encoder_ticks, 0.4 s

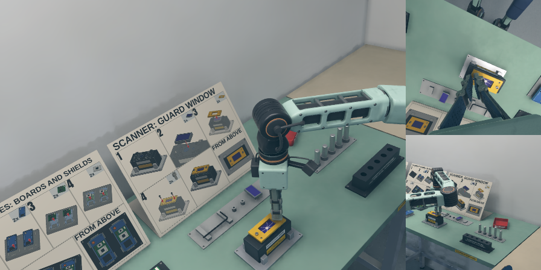R joints 50 84 99 112 99 -96 -159, 476 38 100, 1 -1 -100, -67 74 -1, 7. Torso joints 368. Camera 27 461 793, 71 -41 -57, -59 -79 -16
2621,2999,3174,3322,3173,956,234,7,368

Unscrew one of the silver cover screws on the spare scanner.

2620,2998,3174,3322,3172,956,233,22,368
